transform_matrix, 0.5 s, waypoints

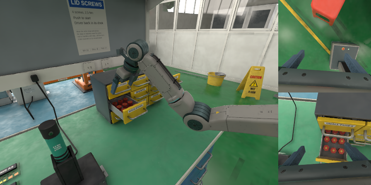R 738 -548 274, 42 -27 -87, -54 -84 0, 110. L 450 378 235, 0 0 -100, 0 -100 0, 110. Camera 601 12 531, 9 -89 -45, -100 -9 -2
right matrix: 0.729 -0.544 0.416 0.738 -0.473 -0.839 -0.269 -0.548 0.495 -0.001 -0.869 0.274; gripper: 0.110
left matrix: 1.000 -0.002 -0.001 0.450 -0.002 -1.000 -0.001 0.378 -0.001 0.001 -1.000 0.235; gripper: 0.110

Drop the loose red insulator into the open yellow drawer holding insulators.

done
